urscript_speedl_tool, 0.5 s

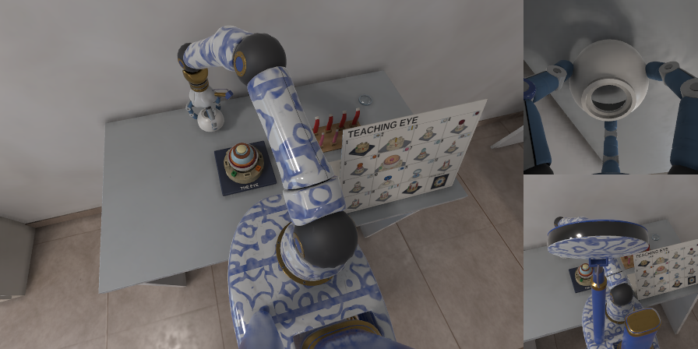R -196 715 591, 0 100 0, -55 0 -84, 87, tips 0 -54 147, 43 25 147, -44 25 147. Base. Head -15 64. Camera 762, 0 90 44, 100 0 0

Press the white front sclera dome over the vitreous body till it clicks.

speedl(in_tool([0.102, 0.040, -0.167, 0.00, 0.00, 0.00]), a=5)
rq_move(125)
set_thumb([0.000, 0.000, 0.000])
set_index([0.000, 0.000, 0.000])
set_middle([0.000, 0.000, 0.000])
set_base([0.000, 0.000, 0.000])
set_head([0.00, 0.00])
